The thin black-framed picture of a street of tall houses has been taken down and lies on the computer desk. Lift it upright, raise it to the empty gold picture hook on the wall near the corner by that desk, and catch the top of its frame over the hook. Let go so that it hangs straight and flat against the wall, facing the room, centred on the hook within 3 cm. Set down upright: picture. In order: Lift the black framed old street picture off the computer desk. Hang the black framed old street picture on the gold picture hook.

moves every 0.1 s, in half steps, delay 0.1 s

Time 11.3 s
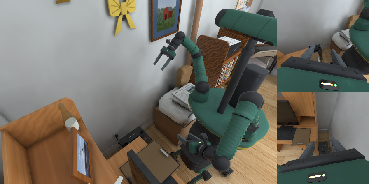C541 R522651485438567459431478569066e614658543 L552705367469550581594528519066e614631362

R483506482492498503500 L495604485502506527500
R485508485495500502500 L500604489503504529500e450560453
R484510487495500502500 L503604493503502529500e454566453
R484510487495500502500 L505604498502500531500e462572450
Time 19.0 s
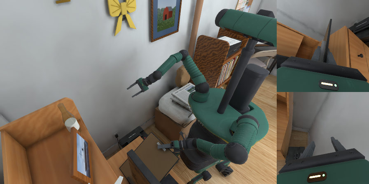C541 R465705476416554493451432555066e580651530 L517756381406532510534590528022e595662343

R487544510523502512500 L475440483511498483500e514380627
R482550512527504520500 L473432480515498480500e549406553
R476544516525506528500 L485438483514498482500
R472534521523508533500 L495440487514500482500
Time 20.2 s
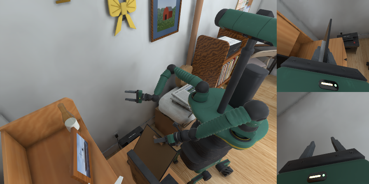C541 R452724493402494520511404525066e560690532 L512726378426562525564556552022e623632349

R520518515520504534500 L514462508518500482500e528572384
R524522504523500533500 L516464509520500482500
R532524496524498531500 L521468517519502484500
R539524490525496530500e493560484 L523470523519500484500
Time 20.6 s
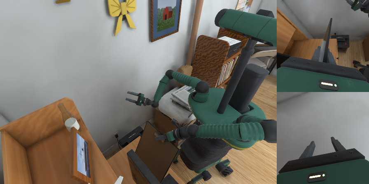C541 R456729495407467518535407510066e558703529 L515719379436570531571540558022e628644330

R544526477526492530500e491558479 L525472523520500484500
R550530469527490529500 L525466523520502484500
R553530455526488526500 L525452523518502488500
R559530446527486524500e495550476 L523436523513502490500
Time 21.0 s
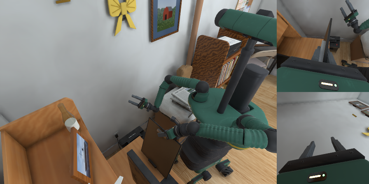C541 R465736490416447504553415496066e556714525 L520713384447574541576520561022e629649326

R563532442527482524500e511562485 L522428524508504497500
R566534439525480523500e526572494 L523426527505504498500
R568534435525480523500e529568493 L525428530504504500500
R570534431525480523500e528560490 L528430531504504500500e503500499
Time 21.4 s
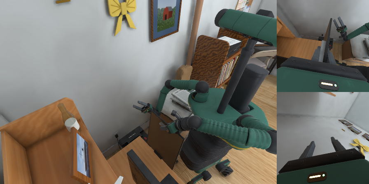C541 R478743477427434483568427490066e560727523 L525700389453575546579512561022e630647327

R574534427526476521500e516550483 L528430531504504502500
R576532426524474521500e515540485 L528432531504506500500e498506495
R580528427521474522500e509534482 L530432532504506500500e494506498
R582528428519474523500e512534481 L529432534506504500500
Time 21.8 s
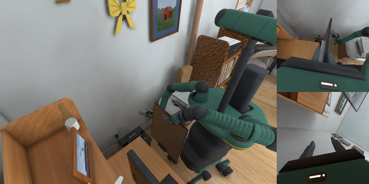C541 R493751462443428460580441491066e564736520 L531687395457576549581508558022e630647327

R584526427519472523500e507528479 L530434536506504502500e498496506
R587520430517472522500e497518477 L530434536504504502500e490500504
R588512435514470523500e497516481 L533436535502504501500
R586504438509470525500e498516480 L533436535504504500500
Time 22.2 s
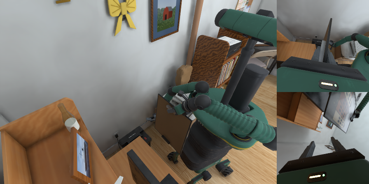C541 R511757447464427442589455502066e565741516 L537674403460576552583506556022e629645329

R586496443505470526500e488510476 L535436536504504500500
R585488446502470527500e479500472 L535436536504504500500
R583480450500470526500e475496472 L533438535502504501500e491488516
R581470456496470526500e473492471 L535438536502504501500e482496512
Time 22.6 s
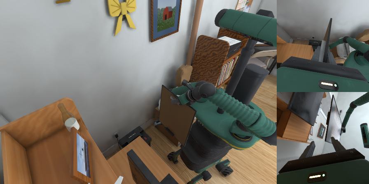C541 R529757436491424435593471521066e562742511 L543662410463575554584503554022e628641333

R574458463489472526500e472490473 L535440536504504502500e487492516
R566450471486474524500e472486473 L535442536506504500500
R557450478485476522500e475486477 L533448531504504500500
R548456483486480518500 L526454526
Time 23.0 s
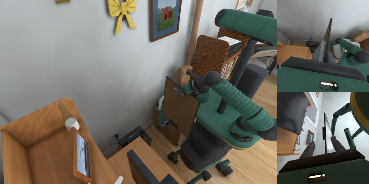C541 R544749429517420442591489541066e557739506 L550651418465575556586501552022e627638337

R536466487490486513500 L520464519502502501500
R525476493494490510500 L514474512502502501500
R512486496 L511484505
R505494498
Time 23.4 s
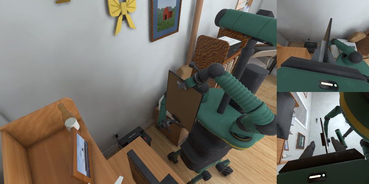C541 R551744427529418450587500550066e554738504 L553646422466575557587501550022e627636340

hold
hold
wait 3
L505496498
hold
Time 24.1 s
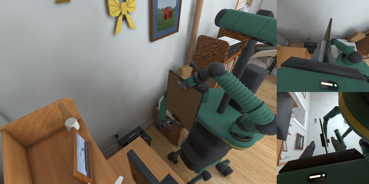C541 R551743427529418450587500550066e554738504 L553646422466575557587501550022e627637340

hold
hold
hold
R509470489500500500480
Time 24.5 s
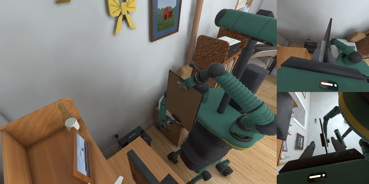C541 R551743427529418450587500550066e554738504 L553646422466575557587501550022e627637340

R514442478
R517420470502500501500e486456524
R519410465e486452524
R522404463503500503500e485448522
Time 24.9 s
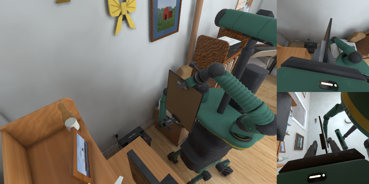C541 R553729421529418450587500550046e551729508 L553646422466575557587501550022e627636340

R521410465e484450517
R516428472e487462510
R512450481e491474505
R508472490e497486503
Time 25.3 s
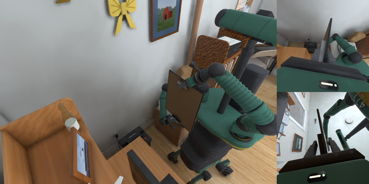C541 R556714415530419449587500550046e548721510 L553646422466575557587501550022e627637340

hold
hold
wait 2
R503498499500500500460
R503496499500500500460
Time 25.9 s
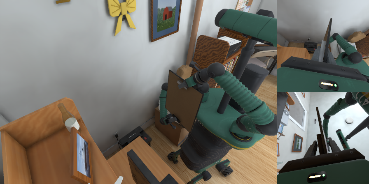C541 R557713415530419449587500550046e548721511 L553646422466575557587501550022e627637340

R504496500500500500460
hold
hold
hold
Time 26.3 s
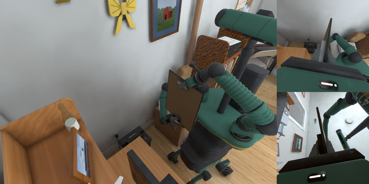C541 R557713415530419449587500550023e548721511 L553646422466575557587500550022e627637340

E493493
E474470
E446437
E417403
E397380
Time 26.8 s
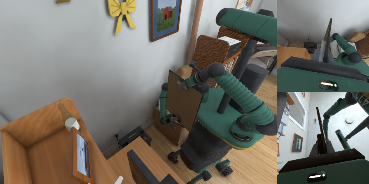C541 R557713415530419449587500550023e548721511 L553646422466575557587500550022e627637340

E389371
E395378
E415401
E446437
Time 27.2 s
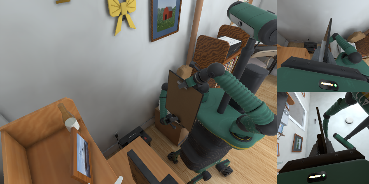C541 R557713415530419449587500550023e548721511 L553646422466575557587500550022e627637340

R502498500500500502500
hold
hold
hold
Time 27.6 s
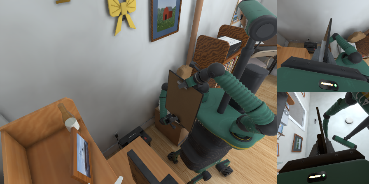C541 R557713415530419449587501550023e548721510 L553646422466575557587501550022e627637340

hold
hold
L504496501500500500540
L504496501500500500540
L506496498500500500540
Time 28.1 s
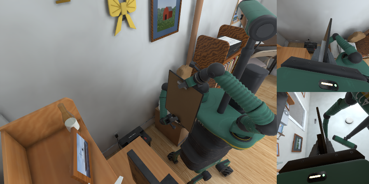C541 R557714415530420449587501550023e548721510 L553646422466575557587501550038e627636340

L506498498500500500540
L504498499500500500528
hold
L506496498
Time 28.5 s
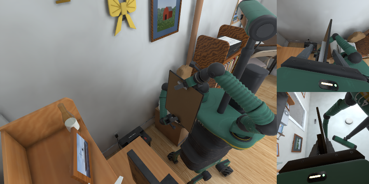C541 R557714415530420449587501550023e548721510 L553646422466575557587500550080e627637340

L512476487503500503500
R504492499 L522450471506500504500
R496488499500502500500 L530428453508500506500
R486484503500504500500 L535416445511500507500
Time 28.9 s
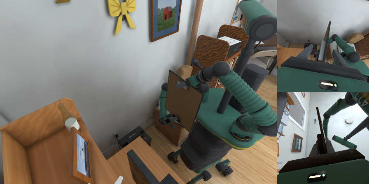C541 R556713415530419449587501550023e548720510 L556637417464572560586501550080e629637338

R470476506501508497500 L540416435515500507500
R455470512501512497500 L545424429518500508500e533514469
R440460515499518498500 L545436429516500509500
R426452520500520500500e508480523 L541446436513502508500
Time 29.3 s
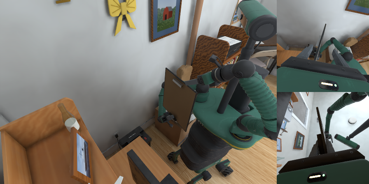C541 R546709418524419446591499542023e549717514 L564622402460562567586501551080e636639332

R416448526500524500500 L532458452511502507500
R407446531499526498500 L522470467508500504500
R406442534499526498500 L513482483
R407440536499528498500 L509490495
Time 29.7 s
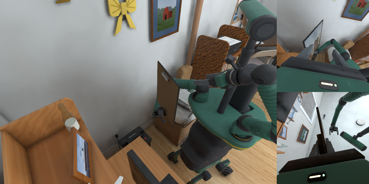C541 R527698423513419442597498525023e551710519 L569615395458556571586501551080e638641329

R408440539498528501500e509478518
R410438541497528499500
R411436542499528498500
R413434542499528498500
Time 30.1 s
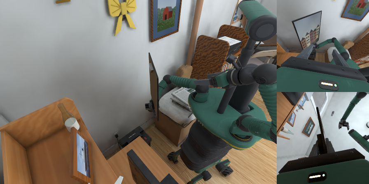C541 R507687432500419441600496506023e553705523 L569615395458557571586501551080e638641330

R416434543498528501500
R417432547498530501500e502480506
R418430549499530498500e505480509
R420428550499530498500
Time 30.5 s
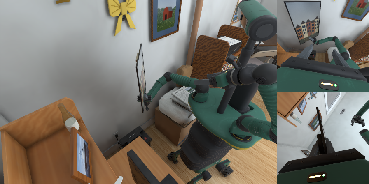C541 R488674441487419443599494485023e554699526 L569615395458557571586500551080e638641330

R425426552498530501500 L506498500
R428426553498530501500
R428424553498530501500
R430422555498530501500e496480495
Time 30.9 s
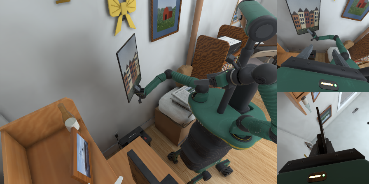C541 R471661453474419447593493464023e554693526 L569615395458557571586501551080e638641330

R434422558498530501500
R435422562497530499500
R439418560497532499500
R443416561498532501500
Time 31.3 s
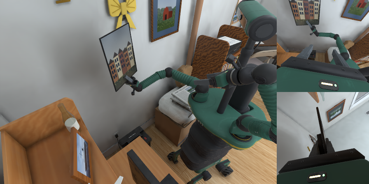C541 R456646465462419455583491445023e554687525 L569615395458557571586501551080e638641330

R449418559499530503500
R456422554499530503500e490484484
R464430547498528501500
R471440544498522501500
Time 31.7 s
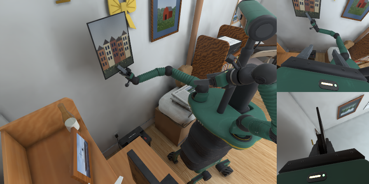C541 R445631477453419465570490429023e553683523 L569615395458557571586501551080e638641330

R480450533498518501500
R487460524500514500500
R497474510501508502500
hold
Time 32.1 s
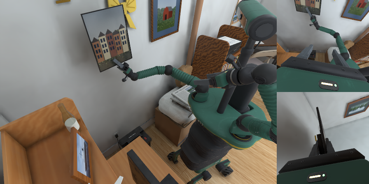C541 R441625483450419471563489423023e552680521 L569615395458557571586501551080e638641330

R505490496
hold
hold
hold
hold
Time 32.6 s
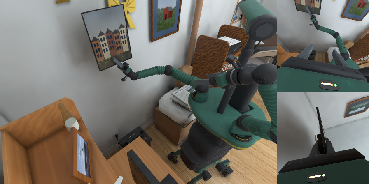C541 R441625483450418471562489423023e552680521 L569615395458557571586501551080e638641330

R509490495 L508496497
L509496495
hold
L508498497
hold
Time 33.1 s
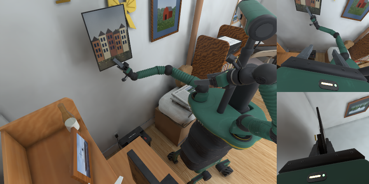C541 R441625483450418471562489423023e552680521 L569615395458557571586501551080e639641329

hold
B501499500
R508490497 B509499500
R506490498 B522498500
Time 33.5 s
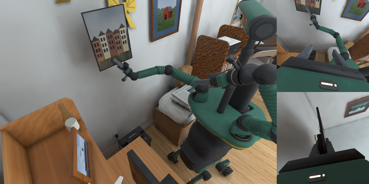C541 R441624483450418471562490423023e551680521 L569615395458557571586501551080e637641329

B536496501
B547495501
B555494501
B558494501
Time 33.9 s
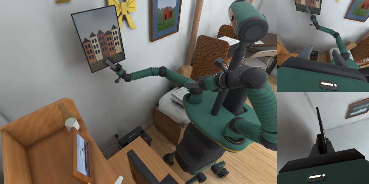C541 R421625476450419471563489423023e532680514 L549615388458557571586500551080e619641323

B556494501
L513494500501500502500 B551495501
B542496501
B529497501
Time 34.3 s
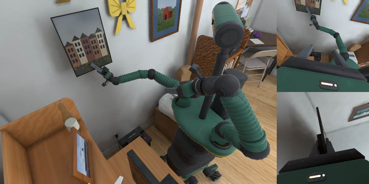C541 R399625468450419470563489423023e511680508 L527615381458556571586500551080e598641316

B515498501
hold
hold
hold
